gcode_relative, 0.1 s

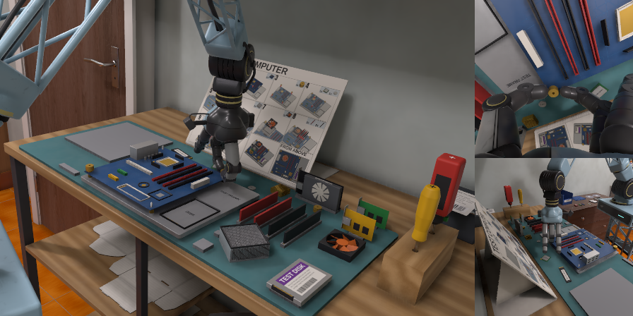R 676 215 43, 2 4 -100, 29 96 4, 20, tips 0 -22 157, 30 124 157, 0 21 160, -30 123 158. Base. Camera 78 -598 514, 57 72 -39, 80 -59 8

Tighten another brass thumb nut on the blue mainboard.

G91 G1 X-0.2 Y-0.5 Z0.1 A0.0 B0.1 C-0.9 S21.4
